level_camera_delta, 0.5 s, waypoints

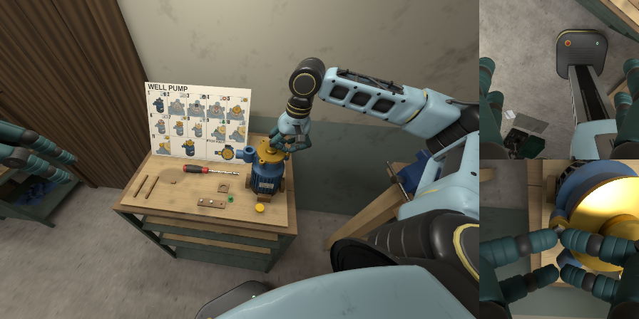R 147 387 381, 0 100 0, -100 0 5, 1, tips 19 -9 109, 19 8 109, -19 8 109, -19 -8 109. L -306 187 124, 0 100 0, 91 0 41, 112, tips 19 66 131, 19 -66 131, -19 -66 131, -19 66 131. Base. Head -24 49. Camera 1392, 0 75 66, 100 0 0

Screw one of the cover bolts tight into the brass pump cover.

R516500489500623500499t500503498i500496497m500497497r500503497 L500500500 B500500500
